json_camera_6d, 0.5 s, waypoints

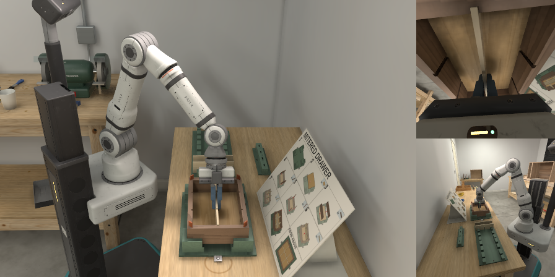R 26 213 1279, 0 100 9, 100 -1 2, 5. Camera 1717, 1 -88 -48
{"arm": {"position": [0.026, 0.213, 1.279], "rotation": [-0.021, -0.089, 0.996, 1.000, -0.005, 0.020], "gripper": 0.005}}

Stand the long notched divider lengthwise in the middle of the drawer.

{"arm": {"position": [0.025, 0.228, 1.288], "rotation": [-0.025, -0.093, 0.995, 1.000, 0.006, 0.026], "gripper": 0.000}}
